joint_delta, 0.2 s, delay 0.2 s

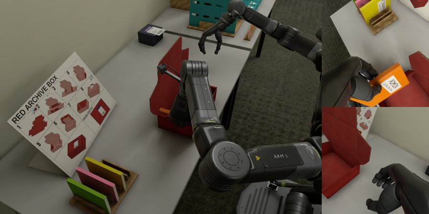R joints 78 53 -42 84 93 -79 11, 579 -271 947, -16 39 -91, 93 38 0, 40, tips 15 20 124, 21 74 125, 4 74 125, -13 75 122, -28 77 110. L joints 114 43 -88 99 92 -99 149, 533 177 951, 16 -53 -83, -4 -84 53, 7, tips 15 -38 124, 21 -61 125, 4 -59 125, -13 -59 121, -28 -59 109. Torso joints 177. Base. Camera 255 804 1647, 35 -63 -69, -89 -46 -3

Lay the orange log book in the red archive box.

R500501500501500500500501t500500500i500500500m500500499r500499500l500500500 L476385517455516567581493t499483494i499507497m500507498r501501500l500499500 B500500500
